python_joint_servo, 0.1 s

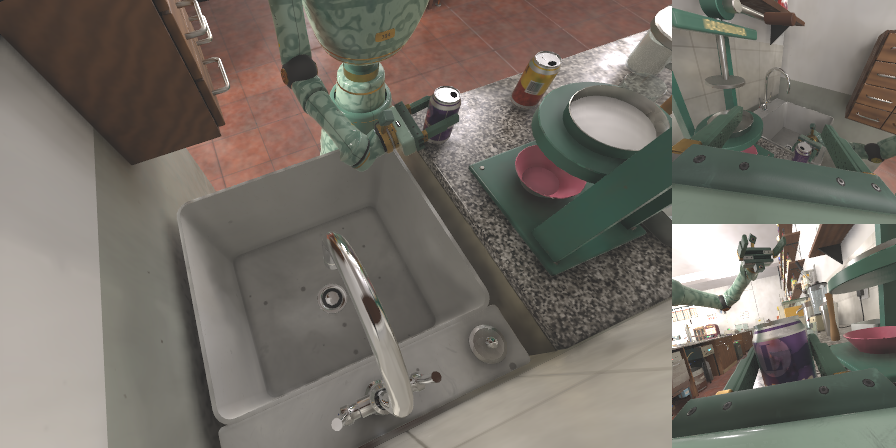R joints 25 5 -12 73 143 -92 113, 485 -24 435, 6 95 29, 100 -7 2, 65. L joints 70 75 -51 117 146 -36 138, 487 197 710, 46 -88 -11, -88 -45 -10, 110. Torso joints 356. Camera 905 -428 934, -44 14 -89, 38 93 -5
right.servo_j([0.438, 0.094, -0.202, 1.270, 2.503, -1.609, 1.973])
right.gripper.move(0.065)
left.servo_j([1.224, 1.306, -0.889, 2.048, 2.547, -0.621, 2.416])
left.gripper.move(0.110)
torso.move(0.356)

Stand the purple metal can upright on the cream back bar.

right.servo_j([0.438, 0.093, -0.203, 1.258, 2.505, -1.614, 1.965])
right.gripper.move(0.064)
